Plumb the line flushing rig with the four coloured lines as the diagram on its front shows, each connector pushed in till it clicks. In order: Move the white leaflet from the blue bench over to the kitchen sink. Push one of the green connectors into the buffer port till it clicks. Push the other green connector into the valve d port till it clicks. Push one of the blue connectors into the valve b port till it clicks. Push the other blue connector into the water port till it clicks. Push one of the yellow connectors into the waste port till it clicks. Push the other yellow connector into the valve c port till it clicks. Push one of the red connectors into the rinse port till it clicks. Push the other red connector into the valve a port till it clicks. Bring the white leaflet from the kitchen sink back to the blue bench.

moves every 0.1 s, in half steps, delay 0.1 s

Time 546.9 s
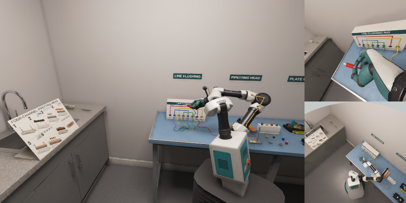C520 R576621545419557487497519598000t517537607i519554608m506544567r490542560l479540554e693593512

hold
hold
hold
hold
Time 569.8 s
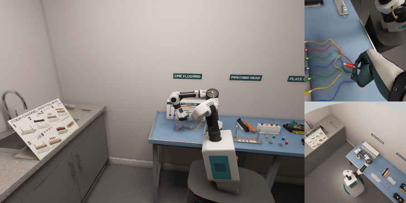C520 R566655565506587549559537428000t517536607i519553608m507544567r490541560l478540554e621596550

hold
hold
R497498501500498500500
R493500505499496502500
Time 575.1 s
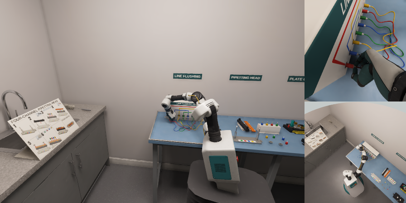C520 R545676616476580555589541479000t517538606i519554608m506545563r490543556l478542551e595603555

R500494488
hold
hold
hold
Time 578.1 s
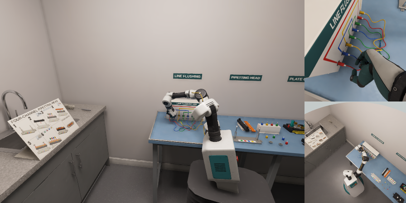C520 R544665603470583547591541487006t517532606i518562608m506544574r490540566l479539560e604596551

R494460427477452500500
R497458422478448501500
R498456420480446502500
R502458422482448503500
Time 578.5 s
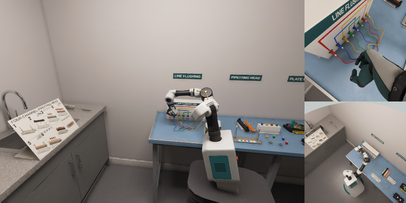C520 R542659589458588524591540509006t517532606i518562608m506544574r490540566l479539560e611593549

R504458421485446503500
R507458421486446504500
R510458420488446505500
R514460420488444505500
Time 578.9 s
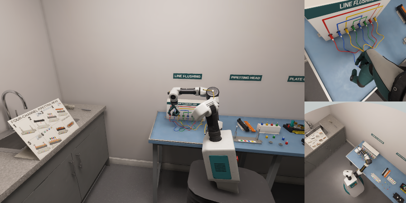C520 R543650572452588497581545538006t517532606i518562608m506544574r490540566l479539560e621592546

R518462422491444504500
R521462424494444506500
R522462423496444507500
R526464425497444505500
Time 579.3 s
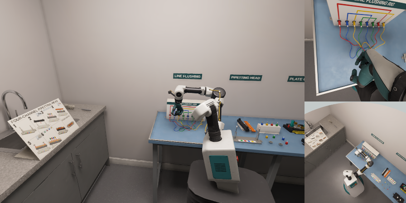C520 R547642553456585470554551566006t517532606i518562608m506544574r490540566l479539560e634593543

R526468427497446505500
R526472436499452506500
R525476445501460505500
R518482462502472504500
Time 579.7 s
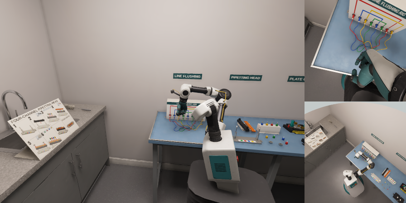C520 R552637540466583456528553580006t517532606i518562608m506544574r490540566l479539560e640595541

R511488474501482503500
R505494487499490502500
hold
hold
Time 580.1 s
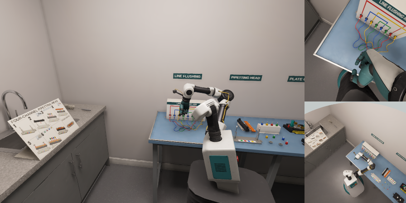C520 R555635534471583452514553583006t517532606i518562608m506544574r490540566l479539560e643596540

hold
R500496496
Rt500497504i499504506m500500504r500499501
Rt500486514i497517515m499505522r500498512l501499504
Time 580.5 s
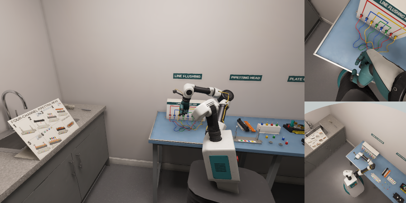C520 R555635534471583452514553583007t517531607i517563610m506544575r490540566l479539560e643596540

Rt501471518i499532517m497528544r498508538l501501526
Rt500466513i502537509m497552545r497539554l497524546
Rt499471503i505523501m498555527r495565542l492559539
Rt497484499i505512498m501533508r498551519l492562517
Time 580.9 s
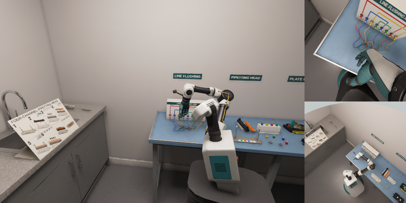C520 R555635534471583452514553583084t517496625i518602625m503589626r487573622l476561606e643596540

Rt498491498m501517500r501527501l496538499
Rr502513498l500514495
Rr501509498l501506497
Rl500505497
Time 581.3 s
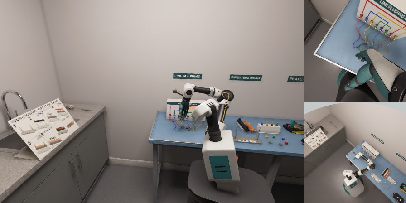C520 R555635534471583452514553583096t515488623i521606624m504606626r488605622l472601604e643596540

R502486497e502494501
R505472496502500501500e504478500
R505458496e507458500
R505450496e505446499
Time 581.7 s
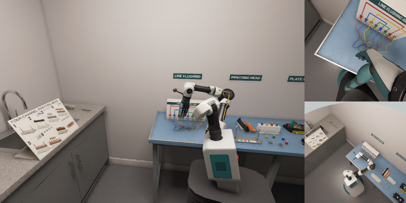C520 R555631534471583452514553584096t515487623i521606624m504606626r488607621l472601604e644593539

R502440497e504438493
R500444496e504442493
R499450497e505446496
R499456497e504452500
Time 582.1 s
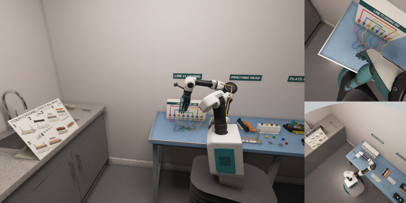C520 R556619534471583452514553584096t515487623i521606624m504606626r488607621l473601604e645577536

R499458497e503454502
R499460497e503456502
R499458497e503454502
R499456497e502454501
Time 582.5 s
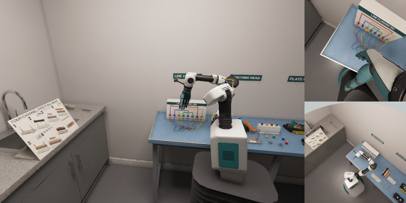C520 R556610534471583452514553584096t515487623i521606624m504606626r488607621l473601604e645566535

R499456497e502454501
R499458497e502454501
R498460499e499452502
R497466498e499456506
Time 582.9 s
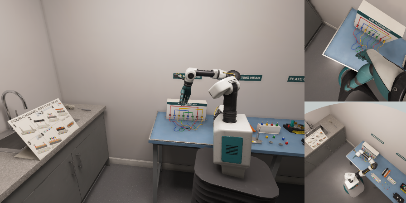C520 R555603534471583452514553584096t515487623i521606624m504606626r488607621l473601604e645557534

R497478498e498468508
hold
R498498499498500499500
hold
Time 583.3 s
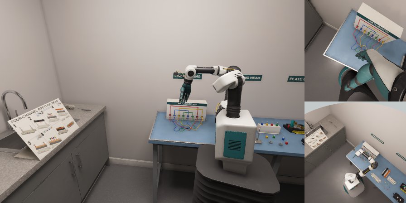C520 R555600534471583452514553584096t515487623i521606624m504606626r488607621l473601604e645550534

hold
hold
R500494496
B504500503
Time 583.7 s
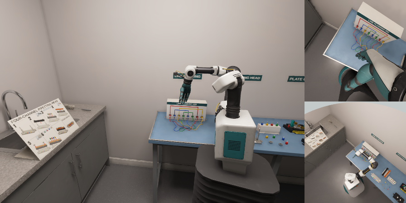C520 R555600535471583452514554583096t515487623i521606624m504606626r488607621l473601604e645550534

B510500507
B517501513
B523501517
R491498499501500498500 B530502522
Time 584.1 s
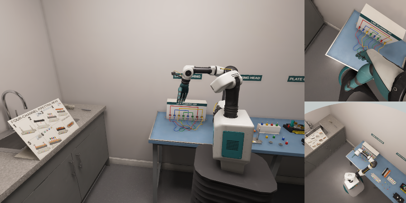C520 R546599534472583451511554584096t515487623i521606624m504606626r488607621l473601604e635550537

B535502526
B540503530
B544503533
B548503535
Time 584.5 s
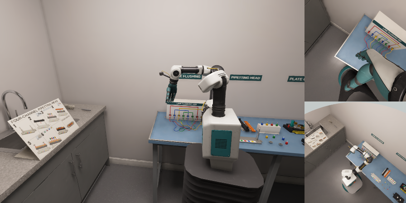C520 R526599534476583449506553585096t515487623i521606624m504606626r488607621l473601604e618549541

B550503538
B552504539
B553504540
R500496494 B554504540
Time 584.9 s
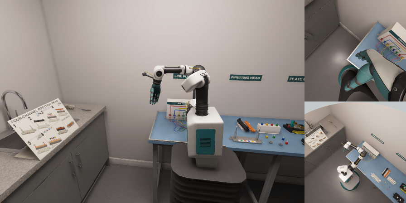C520 R494599529482583447496553585096t515487623i521606624m504606626r488607621l473601604e586550547

B553504540
B550503538
B548503536
B546503534
